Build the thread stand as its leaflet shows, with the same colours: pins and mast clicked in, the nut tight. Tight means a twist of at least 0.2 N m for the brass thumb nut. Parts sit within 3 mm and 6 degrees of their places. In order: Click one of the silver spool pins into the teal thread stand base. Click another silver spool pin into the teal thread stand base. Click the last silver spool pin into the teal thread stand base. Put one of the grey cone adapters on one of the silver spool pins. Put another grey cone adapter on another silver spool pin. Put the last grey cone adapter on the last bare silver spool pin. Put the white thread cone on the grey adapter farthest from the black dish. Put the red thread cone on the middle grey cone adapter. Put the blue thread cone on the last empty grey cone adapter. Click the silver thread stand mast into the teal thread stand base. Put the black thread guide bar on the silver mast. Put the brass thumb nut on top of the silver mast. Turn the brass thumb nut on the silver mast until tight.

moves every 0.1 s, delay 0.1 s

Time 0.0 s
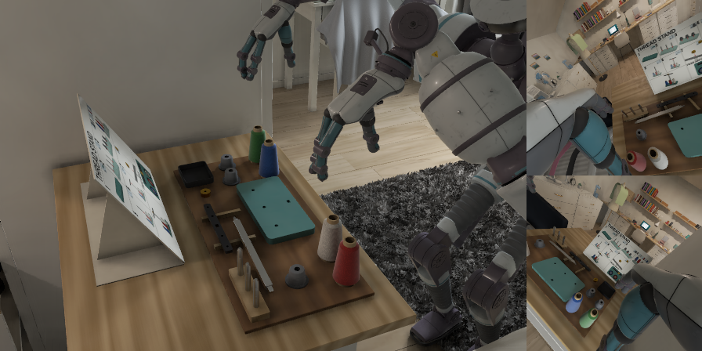C533 R506635586501600500418501443119t521487652i530630654m506630655e588576700 L540630463501600500582499557119t521513652i530370654m506370654e630640413

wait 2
L500501500
R500501500e499497500 Le503498499
Re498495501 Le504496500
hold
Re498493500 L500501500e504497500
Re498490500 Le505495500
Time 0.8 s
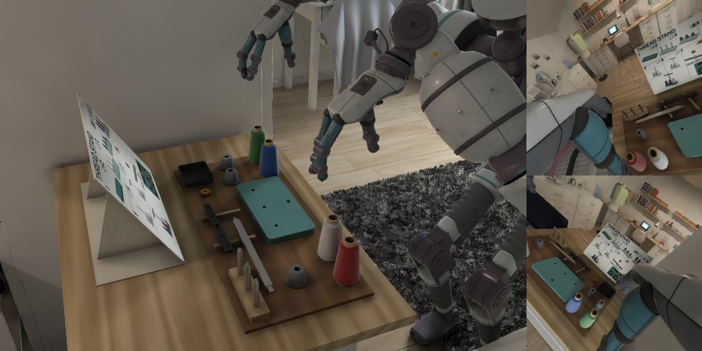C533 R506635586501600500418501443119t521487652i530630654m506630655e588574700 L540630463501600500582499557119t521513652i530370654m506370654e631639413

Re497488501 Le507493500
Re496490501 L500502500e507495500
Re496489501 Le507494500
Re496488500 Le507494500
R499501499e495487500 Le508492500
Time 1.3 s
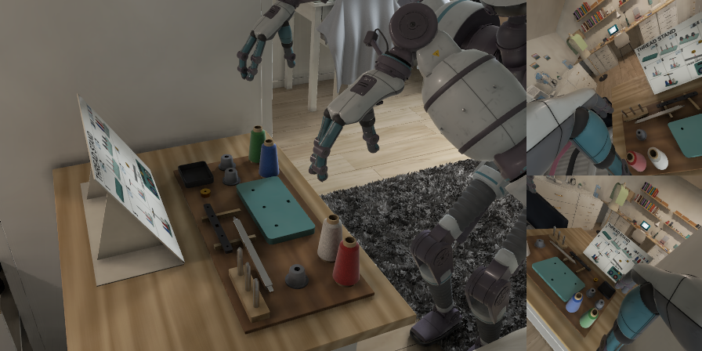C533 R506635586501600500418501443119t521487652i530630654m506630655e586569700 L540631463501600500582499557119t521513652i530370654m506370654e634636413

Re494487501 Le508491500
Re494487501 Le509491500
Re495487501 Le509491500
R500500500e495488501 L500501500e509491500
Re494489501 Le508491501
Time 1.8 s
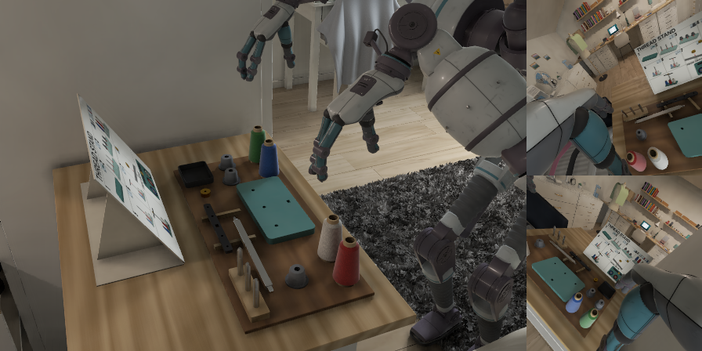C533 R506635586501600500418501443119t521487652i530630654m506630655e583562701 L540631463501600500582499557119t521513652i530370654m506370654e638631413

Re493489501 Le508490501
Re493489501 Le509490501
Re493490502 Le509489501
Re492491502 Le509489501
Re492492502 Le510488501
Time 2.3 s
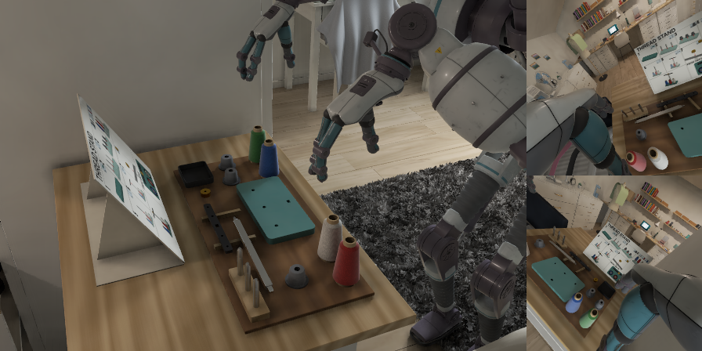C533 R506635586501600500418501443119t521487652i530630654m506630655e580556702 L540631463501600500582499557119t521513652i530370654m506370654e643626414

R500500499e491493502 Le510487502
Re491495503 Le510486502
R499500500e492497503 Le510486502
Re493499503 Le510487503
Re493500504 Le510486503
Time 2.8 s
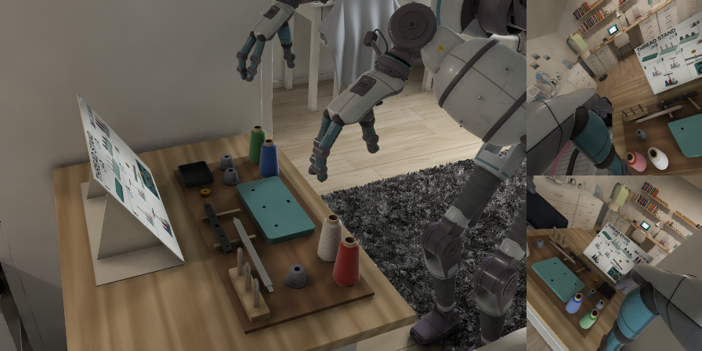C533 R506635586501600500418501443119t521487652i530630654m506630655e575553703 L540631463501600500582499557119t521513652i530370654m506370654e648619415

R500499500e493501504 Le511484504
R500499500e493505504 Le512482504
Re494507504 L500499500e511482504
R500500500e496508503 Le509486504
R500499499e497507503 L500500500e507489504
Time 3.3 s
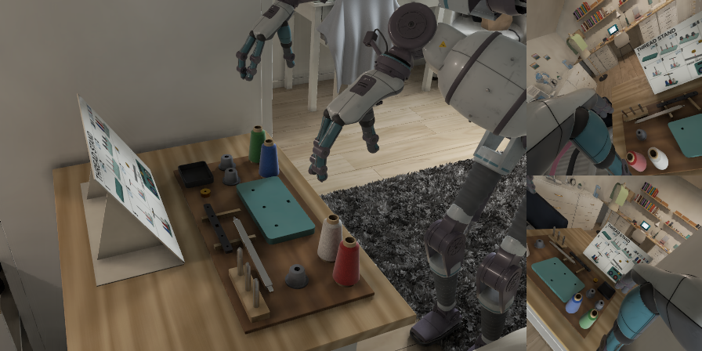C533 R506635586501600500418501443119t521487652i530630654m506630655e572555705 L540631463501600500582499557119t521513652i530370654m506370654e653610417

Re498506502 L500499500e506490503
Re499505502 Le505491503
R500498500 L500498500
Re501503502 Le503495501
hold
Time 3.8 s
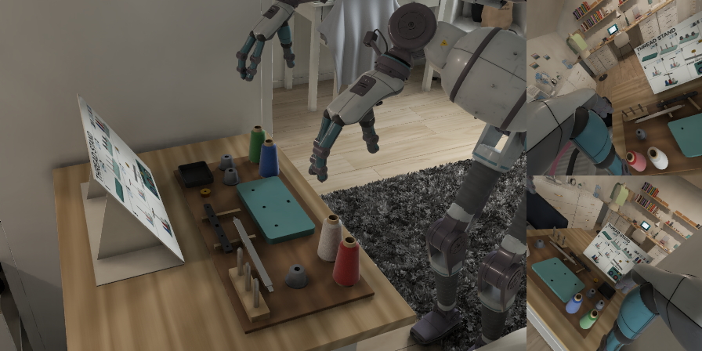C533 R506635586501600500418501443119t521487652i530630654m506630655e571558706 L540631463501600500582499557119t521513652i530370654m506370654e656605418

hold
hold
hold
hold
hold
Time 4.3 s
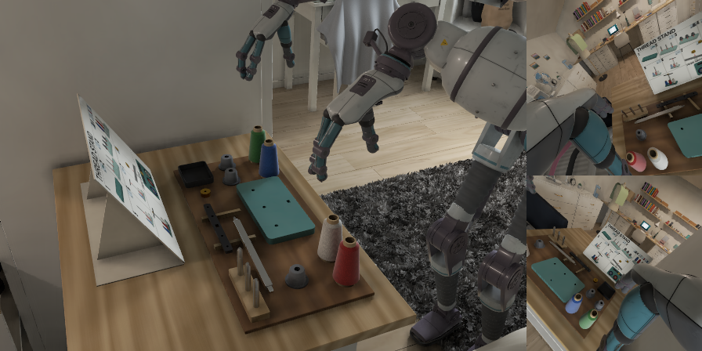C533 R506635586501600500418501443119t521487652i530630654m506630655e571559706 L540631463501600500582499557119t521513652i530370654m506370654e656604419

hold
Li501500500
Li502500500m501500500
Li503500500m502500500
Lm503500500
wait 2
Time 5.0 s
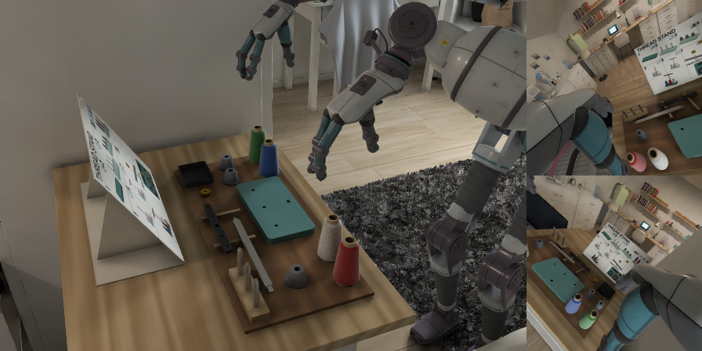C533 R506635586501600500418501443119t521487652i530630654m506630655e571559706 L540631463501600500582499557119t521514652i533371654m508370654e656604419

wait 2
L497502500500501500500t500498501i501505501m500502500
L494505499500502500500t500495501i501508501m500506500
L492507499500502500500t500492501i500510500m500509500
L491506499500502500500t500490501i500510500m500510500
L489508498500503500500t500489501i500510500m500510500
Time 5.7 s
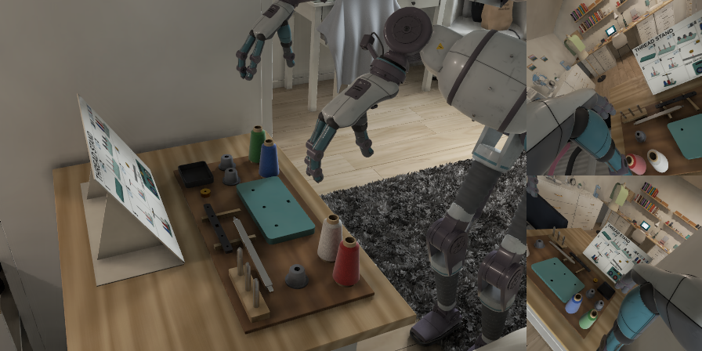C533 R506635586501600501418501443119t521487652i530630654m506630655e571559706 L537633463501600500583499555108t521508653i534381655m509378654e656605419

L487510498500503500500i500510500m500510500
R500500500 L485512498500504501500i500510500m500510500
L483513497500504501500t500498498i500510500m500511500
L482513497500504501500t500495499i500510500m500511500
L482513497500504501500t500491500i500511500m500511500
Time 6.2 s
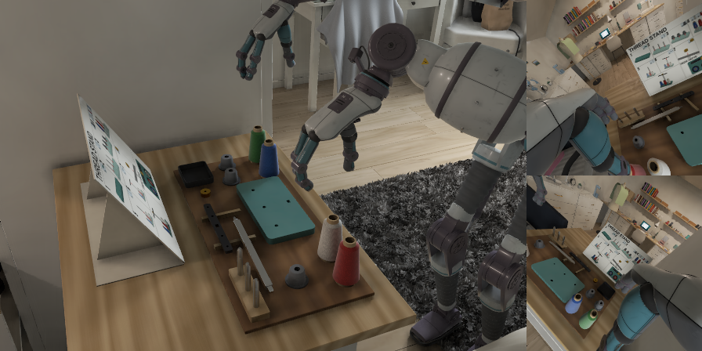C533 R506635586501600501418501443119t521487652i530630654m506630655e571559706 L530639462501600500587499550080t522497654i534398655m509395654e653607421

L482513497500504500500t500490500i500511500m500511500e493501505
L482514498500505500500t500489500i500511500m500511500
L482513498500505501500t500490500i500510500m500510500
L483516498500504501500t500490500i500505500m500510500
L482514497500504501500t500489500i500505500m500505500
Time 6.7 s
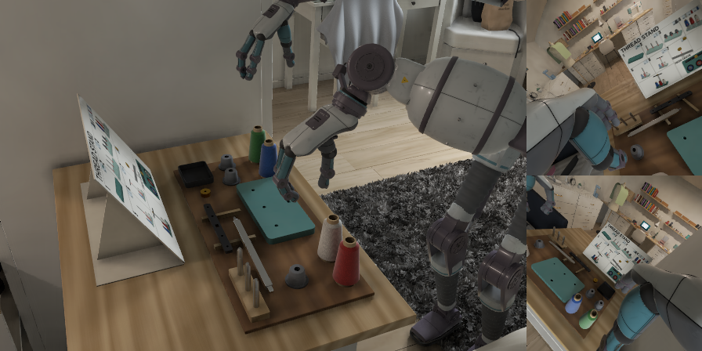C533 R506635586501600501418501443119t521487652i530630654m506630655e571559706 L520646460502600501591498542047t522481653i534415655m509412655e648609424

L482514497500505501500t500489500i500504500m500505500
L482514497500505501500t500489500m500504500
L482514498500504501500t500497499i500503499m500503499
L482514498500504501500t501487497i499507498m500508498
L483515497500504500500t500498500i500500501m500501500
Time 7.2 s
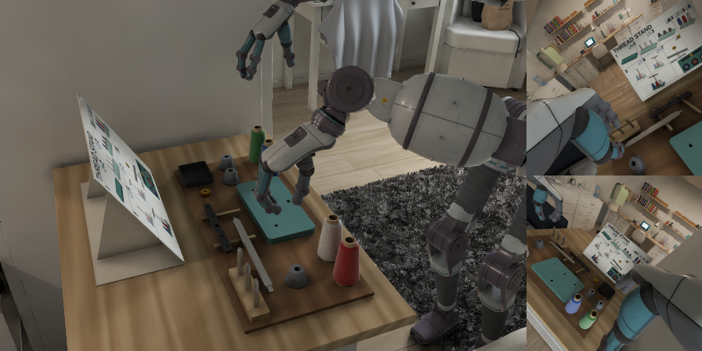C533 R506635586501600501418501443119t521487652i530630654m506630655e571559706 L510654459501600501594499535027t522468653i534421654m509420654e643611428

L482514498500505500500t500496500i500501500m500501500e490500507
L482513497500505501500t501488497i499505498m500505498
L482513497500504501500t499501501i500498500m500498501
L483515498500504501500
L483514497499504501500
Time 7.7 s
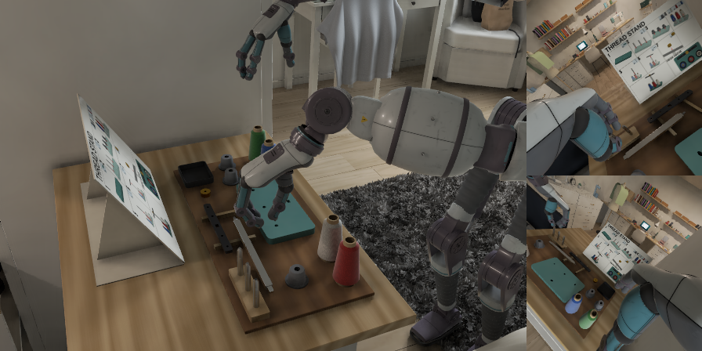C533 R506635586501600501418501443119t521487652i530630654m506630655e571559706 L501662458502600501596498527016t522459652i533423654m509423654e637612433

L483513498499504501500t500503500
L484512498500504500500
L485511498500504500500
L488509497500503501500
L491507499500502501500
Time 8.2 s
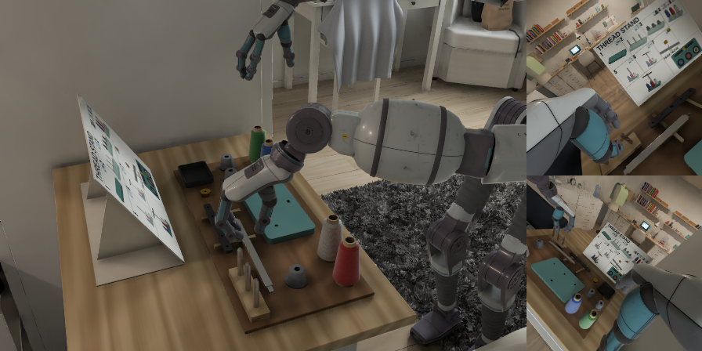C533 R506635586501600501418501443119t521487652i530630654m506630655e571559706 L492668456502600500598498519024t521464653i533420654m509420655e631614439

L493506499500502501500
L493505499
L495504499
hold
L500500500
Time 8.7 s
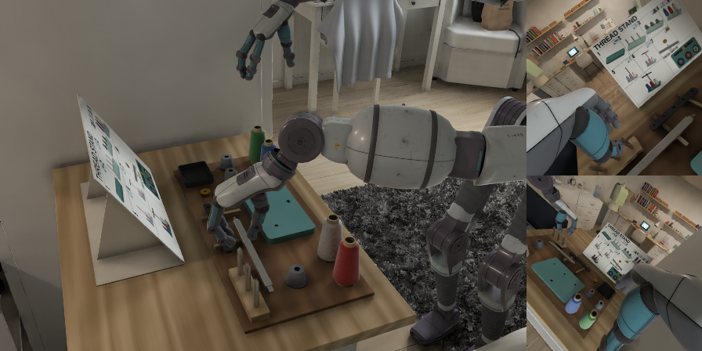C533 R506635586501600501418501443119t521487652i530630654m506630655e571559706 L489671456501600501599499517024t521464653i533420654m509420655e628615442

hold
hold
hold
L500506500t500499500i500501500m500502500
L500513499t500495500i500505500m500505500
L501519499
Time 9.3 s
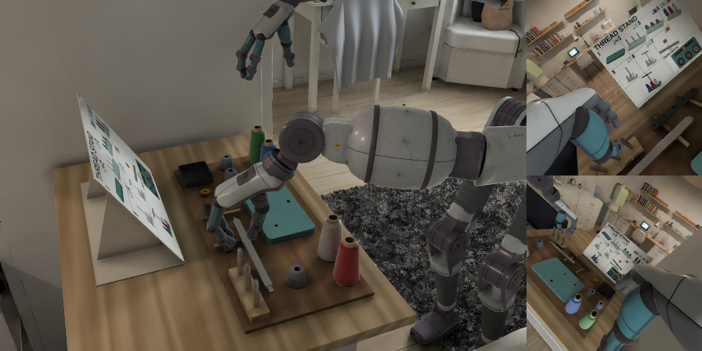C533 R506635586501600500418501443119t521487652i530630654m506630655e571559706 L489672456501600501599499517024t521464653i533420655m509420655e628615442

L501520499t500499500i500501500m500501500e500505502
L501519500t500496499i500502499m500503499
L500514500500501500500t500501500i501500500m500501500
L501509500t500498500i500502500m500502500
L500503500t500497499m500501499
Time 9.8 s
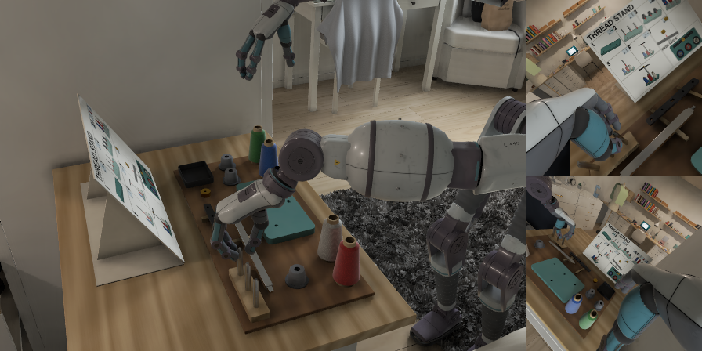C533 R506635586501600501418501443119t521487652i530630654m506630655e571559706 L489681456501600501599499517013t522459653i534425654m509426654e628618443

Li499502499
Lt500501500i500501500m500501500
Lt500499501i500503500m500503501
hold
Li500504500m500504500
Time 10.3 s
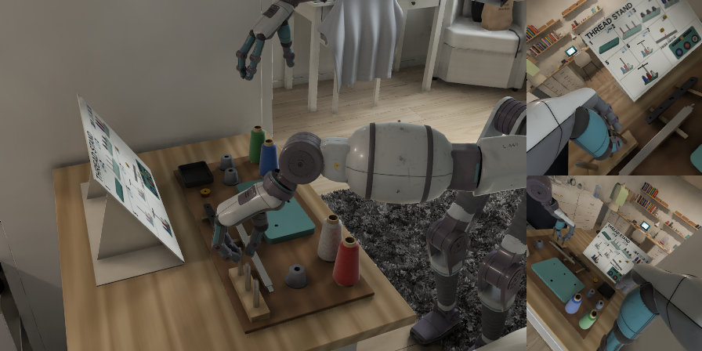C533 R506635586501600501418501443119t521487652i530630654m506630655e571559706 L489682456501600501599499516009t522457653i533428654m509428654e628619443

Lt500497500i500503500m500505500
Lt500496500i500504500m500505500
Lt500501500i500504500m500504500
Lt500499500i500499500m500501499
Lt500495498i500500499m500502498
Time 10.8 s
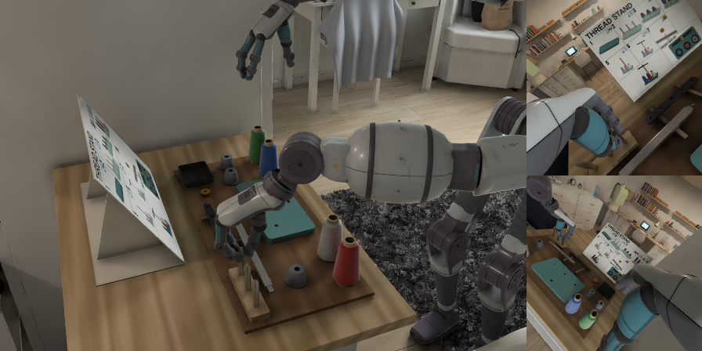C533 R506635586501600501418501443119t521487652i530630654m506630655e571559706 L489682456501600501599499516003t522457653i534432655m509434655e628619443

Lt500493498m500501499
Li500502499m500502499
L500498500
L500491500t500496499
L500481501
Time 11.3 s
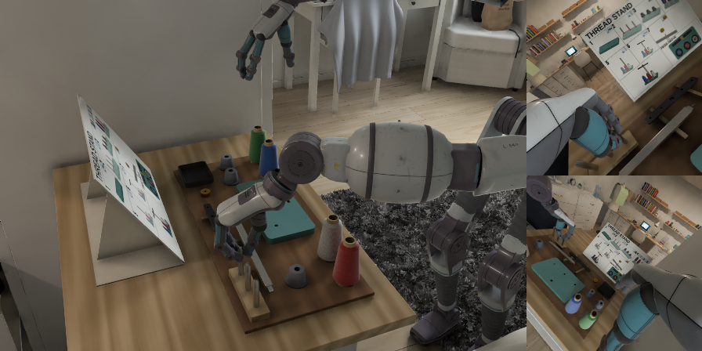C533 R506635586501600501418501443119t521487652i530630654m506630655e571559706 L490681456501600501599499516001t522454653i534431654m509433654e628619443

L501472505500501500500
L504468513500503499500
L507477529500505499500
L509488544500505500500e501499498
L511498552500506500500e500504501
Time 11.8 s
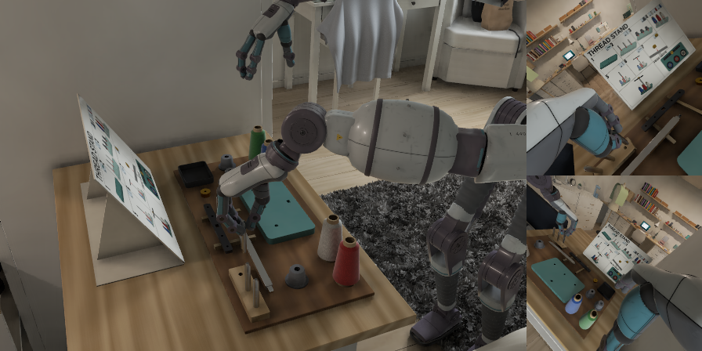C533 R506635586501600501418501443119t521487652i530630654m506630655e571559706 L492669464501600500599499511001t522454653i534431654m509433654e629615441

L511498553500506500500e499505504
L512499553501506499500e497506507
L512500553501506499500e496506508
L512501553500506500500e494507509
L512501552500506500500e493507510
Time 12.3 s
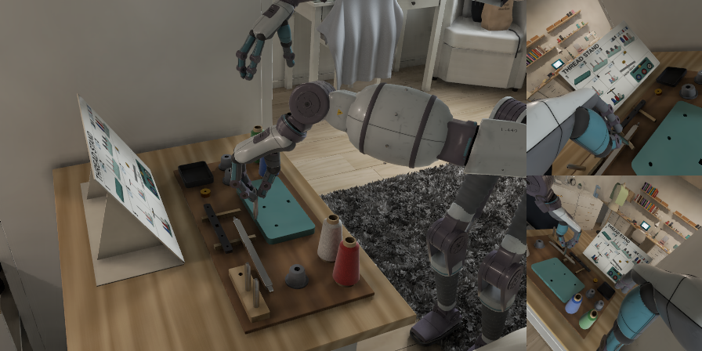C533 R506635586501600501418501443119t521487652i530630654m506630655e571559706 L498668492501600500600499501001t522454653i534431654m509433654e628617443

L511504550501506500500e493507511
L509508545501506499500
L507514531500504499500
L504517516500503500500
L501511506
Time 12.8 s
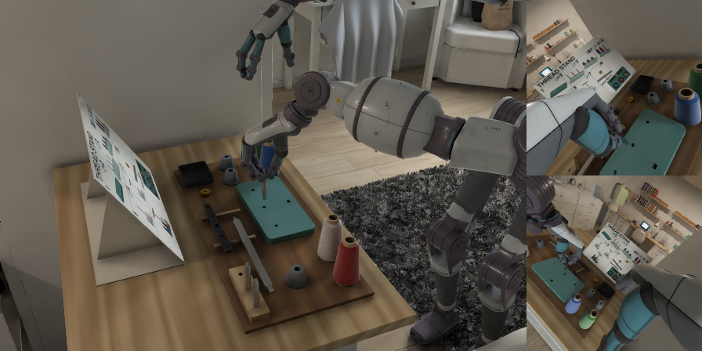C533 R506635586501600500418501443119t521487652i530630654m506630655e571559706 L503673514501600500600499492001t522454653i534431654m509433654e625622449

hold
L500499500
hold
hold
hold
L499506499
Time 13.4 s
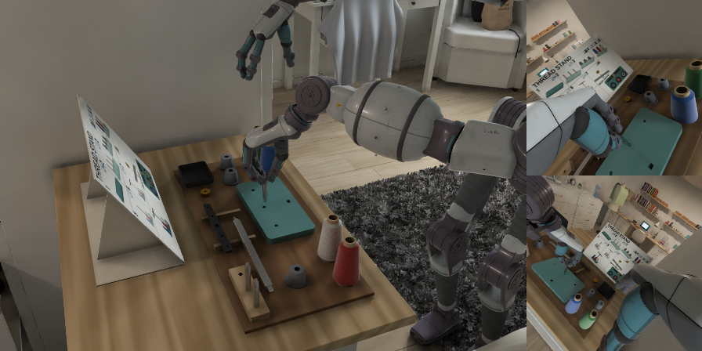C533 R506635586501600500418501443119t521487652i530630654m506630655e571559706 L503674515501600500600499491001t522454653i534431654m509433654e625623449

L498511498
L498511499
L499508499
L501506500
L501506500
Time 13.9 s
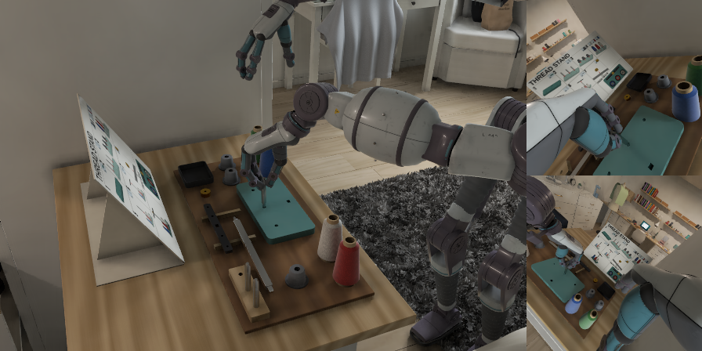C533 R506635586501600501418501443119t521487652i530630654m506630655e571559706 L502678514501600500600499491001t522454653i534431654m509433654e625625450

L501506500
L500507500
L500506500
Lt501497499i499503499
hold
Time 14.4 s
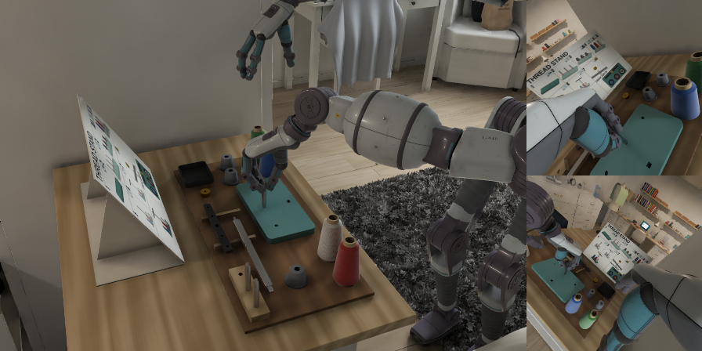C533 R506635586501600501418501443119t521487652i530630654m506630655e571559706 L502681514501600500600499491000t522453653i534431654m509435654e626626451

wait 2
Lt500499500i500501500
Lt500501500i500499500m500499500
hold
Lt500501500i500499500m500498500
Lt500501500i500499500
Lt500503500i500497500m500496501
Li500496500m500496501
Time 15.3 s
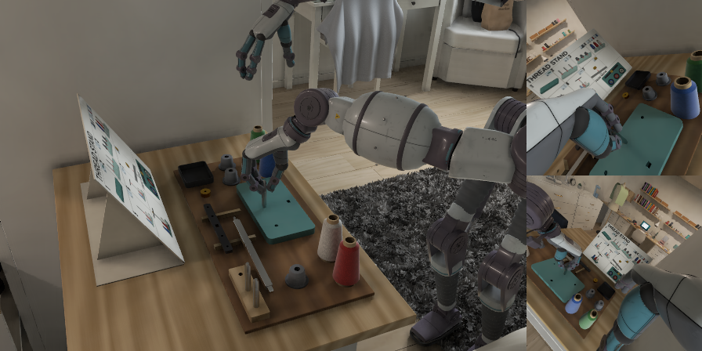C533 R506635586501600501418501443119t521487652i530630654m506630655e571559706 L502681514501600500600499491004t522455653i534429654m509433653e626627451

Lt500501500m500496500
Li500499500m500497500
Lt500501500m500496500
hold
Lt500501501i500499501
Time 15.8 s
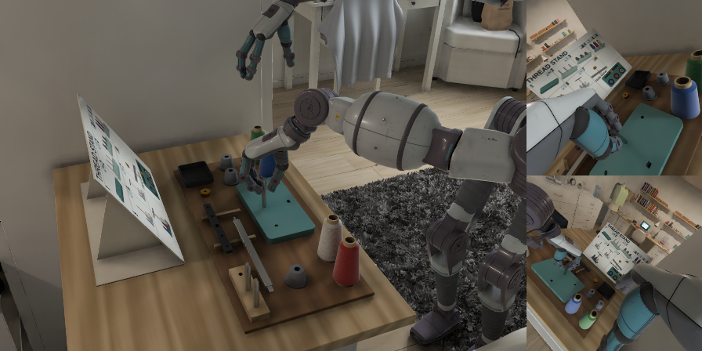C533 R506635586501600500418501443119t521487652i530630654m506630655e571559706 L502681514501600500600499491011t522458653i534426654m509427654e626627451

hold
hold
L500490500t500502500i499499500m500498501
L499481500t500503500i499497500m500496501
L494477501t500503500e492486498
L489482502
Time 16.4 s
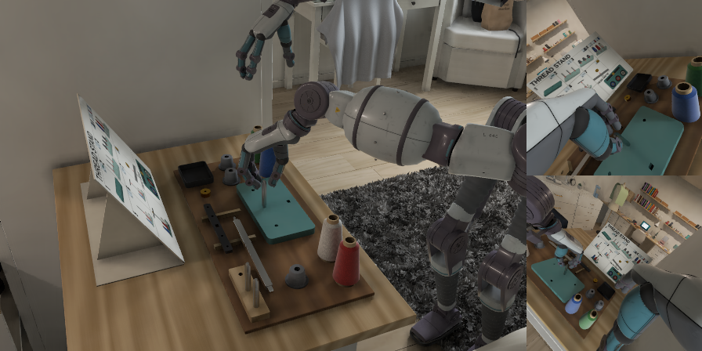C533 R506634586501600500418501443119t521487652i530630654m506630655e571559706 L502676514501600500600499491017t521460653i533423655m509423655e625625450

L486492502
L486503502
L492510501
L499511500
L503512500
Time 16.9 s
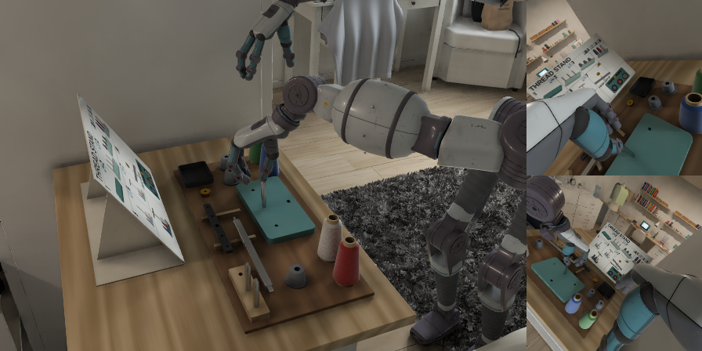C533 R506635586501600501418501443119t521487652i530630654m506630655e571559706 L496674515501600500600499491018t521461653i533422655m509422655e621622453

L503514500
L501512499t500503501
L500509499
Lt500504501
Lt501504501
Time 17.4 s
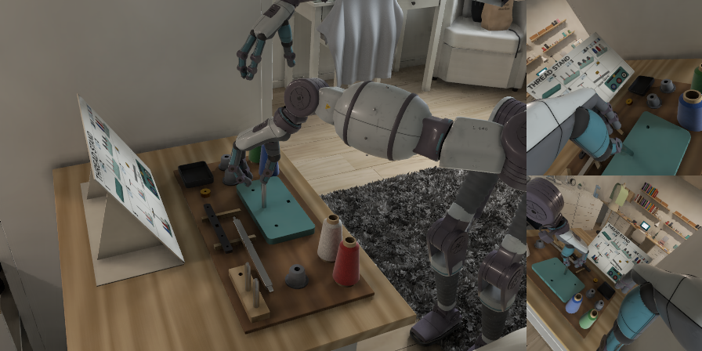C533 R507635586501600501418501443119t521487652i530630654m506630655e571559706 L497676515501600500600499491017t521460653i533422655m509422655e621623454

L500508499t501505501
L501502499
L504497498t501505501
L511499498
L518504497t501500501i500503500m500503500
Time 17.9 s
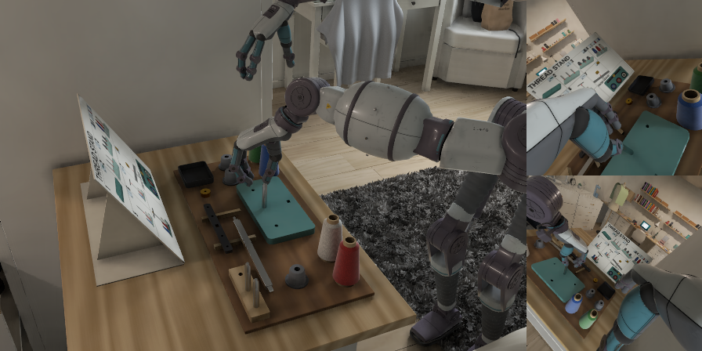C533 R506635586501600501418501443119t521487652i530630654m506630655e571559706 L498675515501600500600499491021t521463653i533422655m509422655e622623453

L515513498t500498500i500501500m500501500
L506517500t500494499i500503499m500503499e505505499
L500513500t500496500i500502500
L498505500t500497499
Lt500496499i500502500m500502500
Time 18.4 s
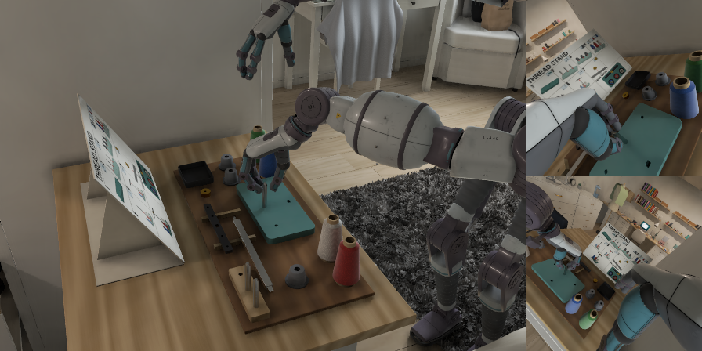C533 R506634586501600500418501443119t521487652i530630654m506630655e571559706 L503681514501600500600499491014t522459653i533425655m509425654e626626450

Lt500497500
Lt499497501i500505500m500504501
Lt499497500i500505500m500504500
Lt500495500i500506500m500505500
Lt500495500i500501500m500505500
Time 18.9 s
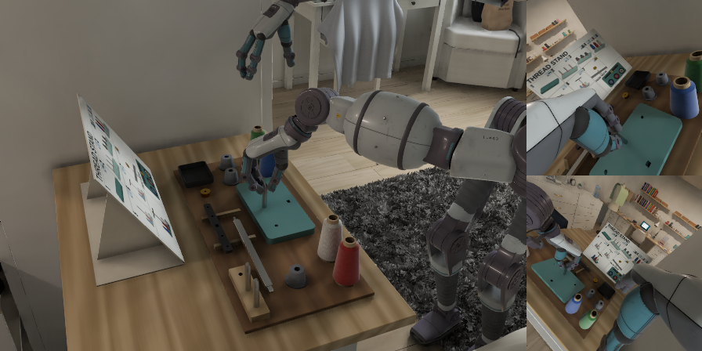C533 R506634586501600500418501443119t521487652i530630654m506630655e571559706 L503681514501600500600499491005t521455653i533430655m509430655e626626450

Lt500501500m500505500
Lt501497499i500504499m500501499
Lt501495498
Lt500495499m500499499
L500498500i499504499m500501500
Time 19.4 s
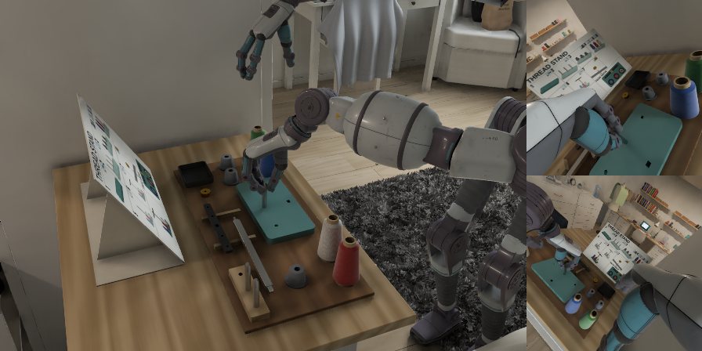C533 R506635586501600500418501443119t521487652i530630654m506630655e571559706 L503681514501600500600499491001t521454653i534432655m509432654e626626450

L500497500
Lm500502499
hold
Lt501494498i499505498m500503498
Lm500503499
L500497500
L500492501t500497499i499501499m500499500
L500486500t500503500i500494500m500494500
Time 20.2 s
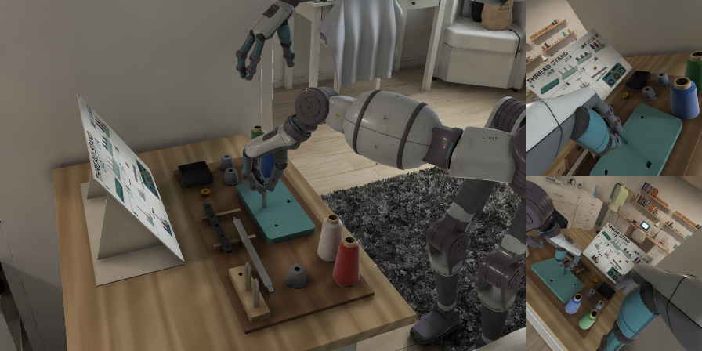C533 R506635586501600500418501443119t521487652i530630654m506630655e571559706 L503680514501600500600499491000t521453653i534433655m509432655e626626450

L500483497t500508500i501489501m500491500
L500487490500499499500t500501500i500498500m500499500
L498493476500497499500t500502500i499499500m500499500
L495495462500495500500t500504500i499497499m500497500
L493498453500494500500t500508500i500492500m500493500
